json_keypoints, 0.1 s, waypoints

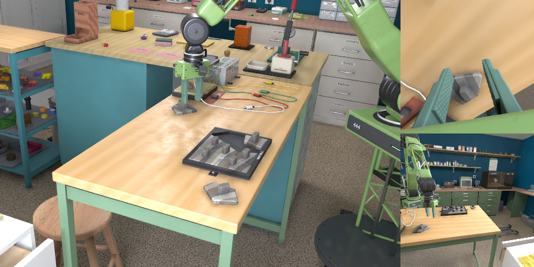R 812 -190 66, 0 1 -100, 96 30 0, 46. Base. Camera 1306 1069 554, -36 -84 -41, -93 37 6
{"arm": {"points": [811.7, -191.2, 186.1, 780.1, -200.0, 66.0, 843.3, -180.4, 66.2]}, "base": [0.0, 0.0, 0.000]}

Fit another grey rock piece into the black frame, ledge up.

{"arm": {"points": [808.9, -274.4, 167.4, 781.8, -292.3, 47.3, 836.4, -254.9, 47.6]}, "base": [0.0, 0.2, -0.001]}
